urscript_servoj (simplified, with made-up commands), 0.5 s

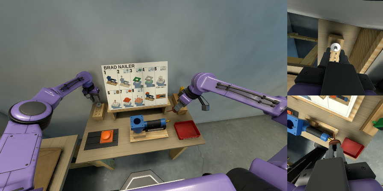R joints 130 75 55 123 -47 -89 37, 436 -255 1014, 10 24 -97, 55 -82 -15, 13. L joints 99 22 49 41 -30 -87 36, 671 293 900, 0 0 -100, 0 -100 0, 32. Torso joints 752. Base. Camera 130 -11 1469, 68 -9 -72, -14 -99 0
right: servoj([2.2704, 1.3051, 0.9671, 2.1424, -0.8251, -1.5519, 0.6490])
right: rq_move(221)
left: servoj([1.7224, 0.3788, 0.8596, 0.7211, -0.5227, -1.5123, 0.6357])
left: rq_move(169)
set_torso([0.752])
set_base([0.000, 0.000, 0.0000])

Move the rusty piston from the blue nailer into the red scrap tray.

right: servoj([2.1389, 1.8705, 0.8748, 2.1598, -1.0522, -1.3481, -0.2320])
right: rq_move(255)
left: servoj([1.7214, 0.3793, 0.8585, 0.7239, -0.5272, -1.5051, 0.6353])
set_torso([0.753])
set_base([0.000, 0.000, 0.0001])
